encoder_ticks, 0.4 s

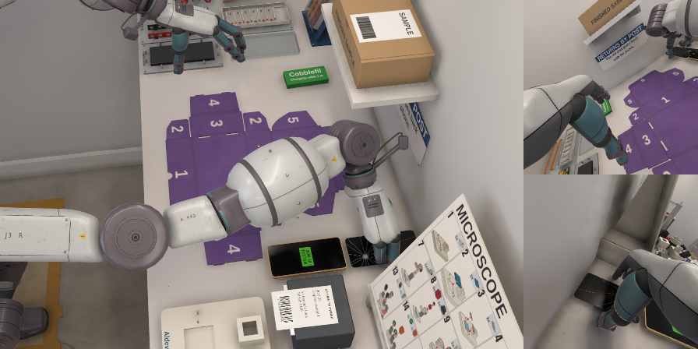R joints 108 7 -55 35 15 -98 112, 1041 -220 20, 21 -1 -98, -1 -100 1, 61, tips 22 2 153, 21 113 155, 9 54 93. L joints 96 56 -50 126 45 -86 56, 728 216 182, 19 0 -98, -98 2 -19, 119, tips 21 14 152, 30 -130 154, 6 -130 154. Torso joints 328. Base. Camera 690 -808 1132, 9 59 -81, 99 -15 0
3273,2127,1421,2451,2217,933,3321,61,22,2,153,21,113,155,9,54,93,3140,2683,1476,3476,2561,1069,2680,119,21,14,152,30,-130,154,6,-130,154,328,0,0,2048

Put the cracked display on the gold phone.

3276,2128,1419,2457,2213,923,3319,46,21,14,153,21,102,154,9,54,93,3141,2684,1476,3477,2561,1069,2680,119,21,14,152,30,-130,154,6,-130,154,328,0,0,2048
